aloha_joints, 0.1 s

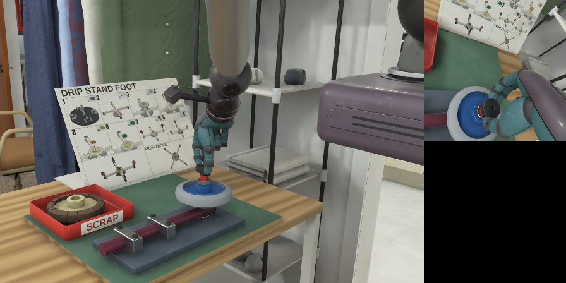R joints -56 64 -42 121 -11 -14 80, 475 57 149, 0 0 -100, 88 -48 0, 29, tips 15 23 125, 24 67 125, 6 66 125, -10 43 56, -22 42 51. Torso joints 887. Camera -183 664 447, 70 -66 -26, -68 -73 3
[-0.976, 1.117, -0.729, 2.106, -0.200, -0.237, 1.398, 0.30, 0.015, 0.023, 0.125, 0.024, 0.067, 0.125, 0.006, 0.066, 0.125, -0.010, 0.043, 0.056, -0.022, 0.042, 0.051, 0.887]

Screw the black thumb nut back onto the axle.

[-1.031, 1.141, -0.740, 1.931, 0.069, 0.300, 1.642, 0.14, 0.018, 0.041, 0.120, 0.023, 0.060, 0.123, 0.006, 0.059, 0.122, -0.010, 0.043, 0.056, -0.021, 0.041, 0.052, 0.886]
